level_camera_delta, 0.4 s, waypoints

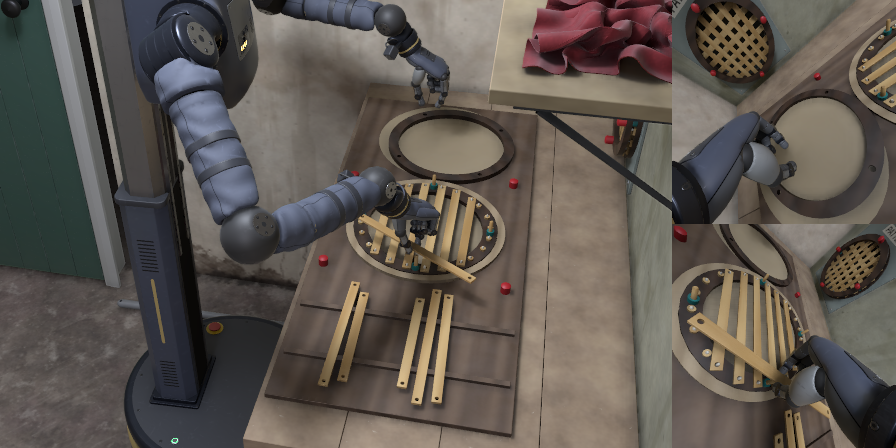R 147 1200 1401, 10 99 -10, 69 1 72, 5, tips 15 33 125, 16 61 125, 7 45 63, -10 43 56, -22 42 51. L 217 1160 1876, 0 100 0, -98 0 21, 12, tips 15 -28 124, 15 -66 126, 6 -44 74, -10 -40 66, -21 -39 60. Base. Camera 1285, 0 63 77, 100 1 0

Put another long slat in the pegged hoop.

R516500562501465500495t502512497i501489497m500500500r500499500l500500500 L500500500500500500501t500500500i500500500m500500500r500500499l501500499 B500500500
